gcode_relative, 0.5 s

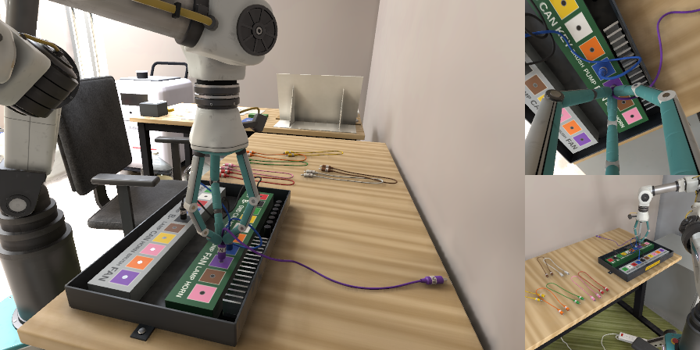R 330 -484 79, 0 0 -100, -20 -98 0, 2, tips 0 -7 199, 8 4 199, -5 3 199. Base. Camera 187 -887 346, 44 82 -36, 89 -46 2

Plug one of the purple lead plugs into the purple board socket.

G91 G1 X-1.4 Y-1.8 Z-6.5 A0.0 B0.0 C0.0 S0.0
M100 (middle) -1.0 0.5 0.5
